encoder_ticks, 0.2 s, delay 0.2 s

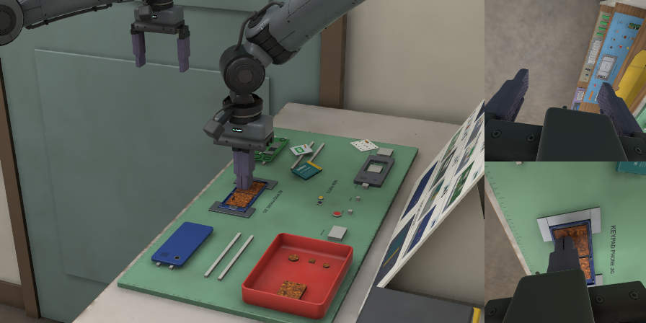R joints 23 64 -83 117 -44 -46 122, 187 -283 27, 0 0 -100, -1 -100 0, 0. L joints 14 -7 -27 85 -2 -101 30, 463 17 126, 0 0 -100, 0 -100 0, 94. Torso joints 623. Base. Camera -965 -754 661, 83 34 -43, 37 -93 -2
2310,2777,1099,3384,1550,1526,3434,0,2203,1963,1740,3019,2028,901,2386,94,623,0,0,2048

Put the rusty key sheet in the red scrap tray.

2313,2788,1105,3404,1531,1523,3451,1,2203,1963,1740,3019,2028,901,2386,94,623,0,0,2048
